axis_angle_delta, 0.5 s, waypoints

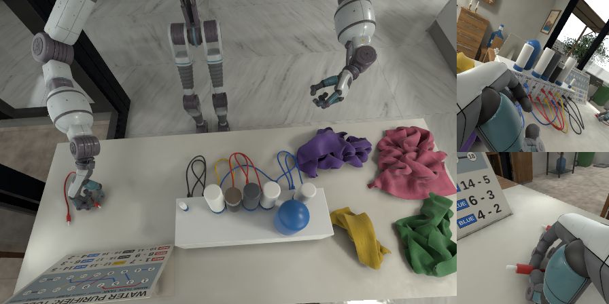R 791 -423 4, 44 30 -84, 56 -83 -1, 0, tips 22 47 132, 30 68 135, 9 56 78. L 473 485 191, 8 -90 -43, -98 0 -18, 12, tips 24 -35 133, 26 -81 135, 8 -55 93. Base. Camera 1054 165 970, -43 -2 -90, 5 100 -5

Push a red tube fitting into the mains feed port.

right position: -1.0 4.3 -0.5; rotation: -0.13 0.25 -0.96 8.5; thumb: 0.5 1.9 -1.0; index: 0.2 -1.8 -1.1; middle: 0.0 0.0 0.1
left position: 0.0 0.0 -0.1; rotation: 0.15 0.97 0.18 0.1; gripper: 1.2; thumb: 0.0 0.1 0.0; index: 0.0 0.0 0.0; middle: 0.0 0.0 0.0
base: 0.0 0.0 0.0
